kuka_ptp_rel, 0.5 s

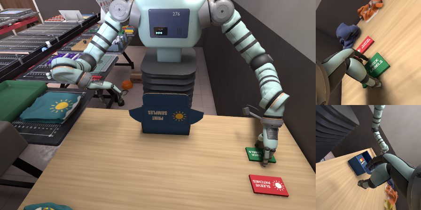R joints 33 38 -8 94 134 -119 -32, 444 -195 142, 7 26 -96, -25 94 23, 44, tips 13 11 105, 18 68 105, 3 68 105. L joints 24 46 -16 85 58 -68 36, 541 380 12, 0 0 -100, -100 0 0, 49, tips 13 3 105, 12 -82 105, 5 -36 62. Torso joints 309. Base. Camera 941 62 562, -76 -11 -64, -12 99 -3

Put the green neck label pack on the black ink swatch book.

R: GRIP(44.7)
L: PTP_REL {A1 -0.03, A2 0.04, A3 0.01, A4 0.00, A5 0.02, A6 0.05, A7 -0.04}
L: GRIP(35.9)
L: SET_thumb({thumb_x 0.0, thumb_y -8.1, thumb_z 0.1})
L: SET_index({index_x 0.0, index_y 10.1, index_z 0.0})
